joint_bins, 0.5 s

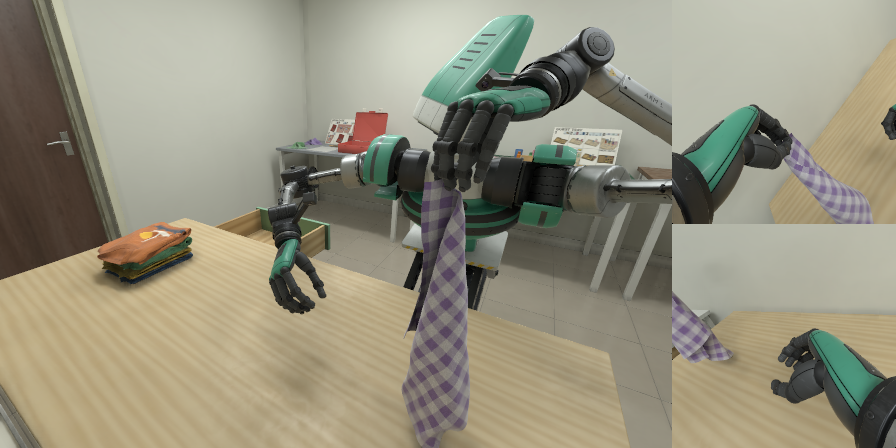R joints 52 73 -45 118 88 -33 46, 528 -149 910, 0 74 -67, 100 6 6, 30, tips 15 24 125, 21 69 125, 4 69 125, -13 70 122, -27 72 110. L joints 120 51 -68 109 79 -67 34, 548 86 1190, 37 -20 -91, -78 46 -42, 0, tips 16 -48 121, 21 -56 125, 4 -55 125, -13 -51 121, -27 -53 109. Torso joints 174. Base. Camera 940 172 1286, -78 -50 -38, -54 84 -1

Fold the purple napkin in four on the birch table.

117 125 125 138 102 155 168 76 128 129 128 128 127 128 128 128 128 128 128 128 128 127 128 117 125 140 95 192 137 38 0 128 128 128 128 128 128 128 128 128 128 128 128 128 128 128 128 128 128 128
